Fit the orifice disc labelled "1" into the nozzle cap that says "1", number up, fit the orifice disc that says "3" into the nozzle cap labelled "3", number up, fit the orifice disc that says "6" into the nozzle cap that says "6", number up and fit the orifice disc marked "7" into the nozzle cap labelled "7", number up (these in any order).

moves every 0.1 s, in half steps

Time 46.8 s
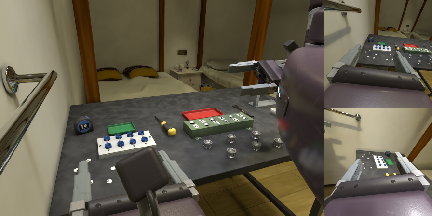C522 R553538397401511494490459590094e619467417 L485546308465507593593509534094e492475245

R500498500500500500460
R486502495508502494460 L506500496
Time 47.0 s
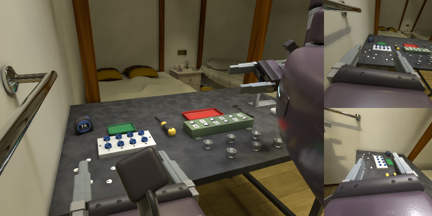C522 R552538397401511495490458590064e619467417 L485546308465507593594509534094e492476245

R461508488521504485460 L513498491
R443514481538496474471 L523498485
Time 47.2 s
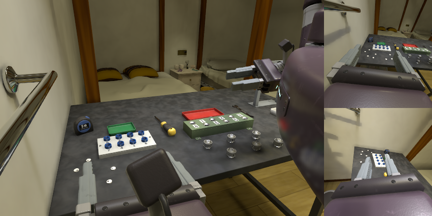C522 R547540395402518497488450586026e615465417 L487546307465507593593509534094e493476243

R436520474554480463500 L531498480e523508453
R436522472564466460500 L531500480
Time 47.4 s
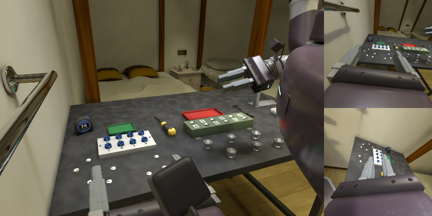C522 R540542393406533493473436572025e603460418 L491546304465507593593509535094e496476238

R440520474566458464500 L525500484
R444518475566454470500 L515500491
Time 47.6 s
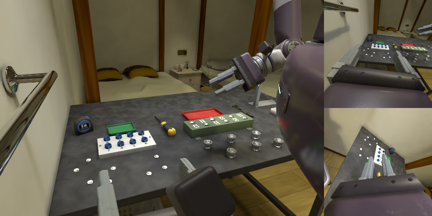C522 R534544390412546488454425549025e588453417 L493546303465508593593509535094e499477234

R449518477567452474500
R447518479569450480500
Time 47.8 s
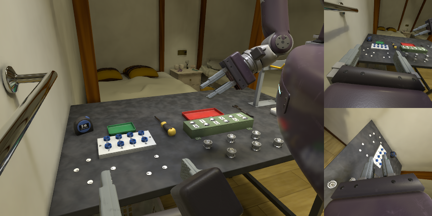C522 R528546388419557486441421520025e575447411 L494546303465508593593509534094e500477233

R445516479569448484500
R441516480567448486500e411466417
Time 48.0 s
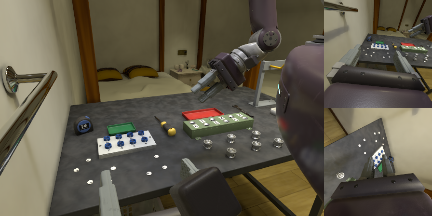C522 R521548385425565486437424488025e564444404 L493546303465508593593509534094e500477233

R437518480567448488500
R433520480566448490500
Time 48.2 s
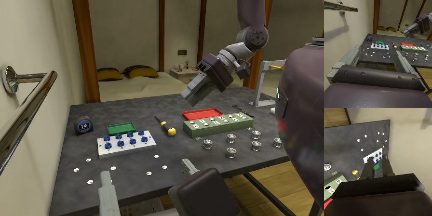C522 R514550383430571489439433458025e555441395 L493546303465508593594509534094e500477233

R427520478566446492500
R414524477566446492500
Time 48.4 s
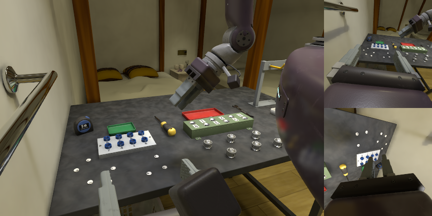C522 R505553381434575493448448432025e548441386 L493546303465508593594509534094e500477233

R402528476568448492500
R396532472562452492500
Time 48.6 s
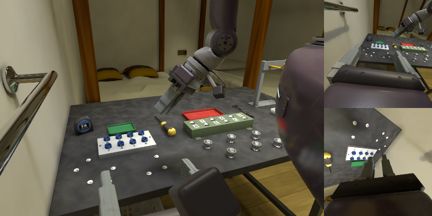C522 R494556378437578499462468413025e541442377 L493546303465508593594509534094e500477233

R392534470554458495500
R392538468544466493500
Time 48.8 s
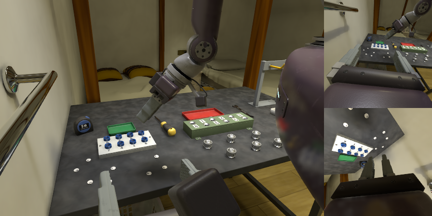C522 R482560374438579504475486404025e535446369 L493546303465508593594509534094e500477233

R394542468531474490500
R394546468519480485500 L504498502
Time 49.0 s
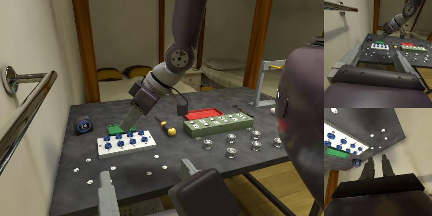C522 R470565370442581507483497401025e529452364 L493546303465508593593509534094e500477233

R398554466509484477500
R406560468502486474500
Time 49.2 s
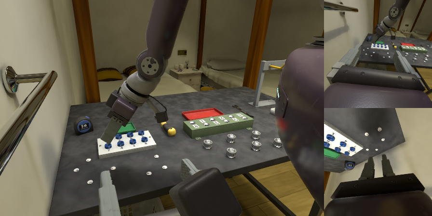C522 R460571366449586506489500401025e523459360 L493546303465508593593509534094e500477233

R410568469498490472500
R428564476497494478500
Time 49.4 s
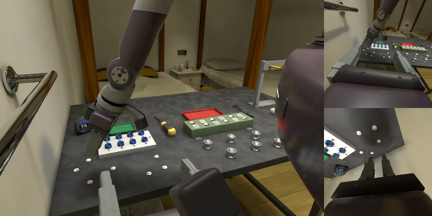C522 R450579363458591503492500400025e517468359 L493546303465508593593509534094e500477233

R455550485499496486500
R478530493500498492500
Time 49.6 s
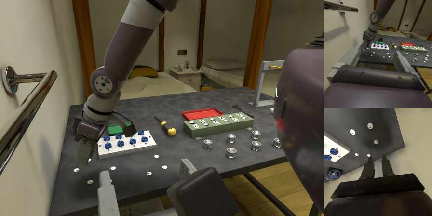C522 R446584361463593503494500400025e513477357 L493546303465508593594509534094e500477233

Re502526500
hold
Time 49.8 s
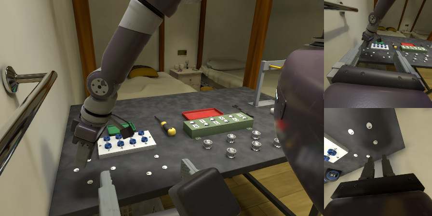C522 R445585361464593503494500400025e513480357 L494546303465508593594509534094e500477233

hold
hold
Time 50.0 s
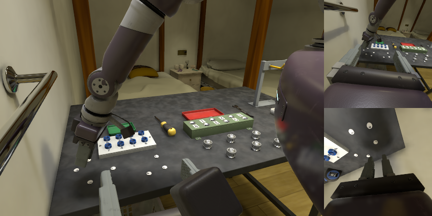C522 R446584361463593503494500400025e514480357 L494546303465508593594509534094e500477233

hold
hold
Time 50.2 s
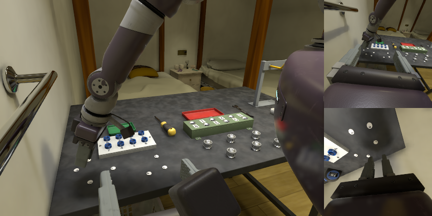C522 R445585361463593503494500400025e514480357 L493546303465508593594509534094e500477233

R504498504 L504498500
hold
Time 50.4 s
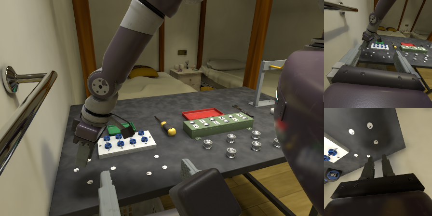C522 R446585362463593503494500400025e514480357 L494546303465508593594509534094e500477233

hold
hold
R502500500 L502500500
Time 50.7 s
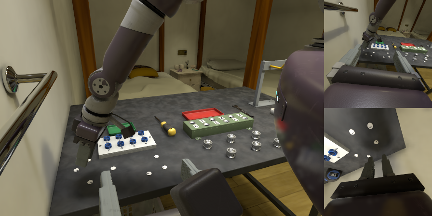C522 R446585362463593503494500400025e514480357 L494546303465508593594509534094e500477233

R502510500 L502510500
R502526500e500528500 L504526502e498530496
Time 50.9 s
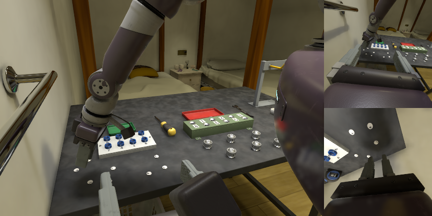C522 R446586362463593503493500400025e514481357 L494547303465508593594509534094e500478233

R502540500e500542500 L504540502e498544498
R504548502e500550500 L502548500e500550500
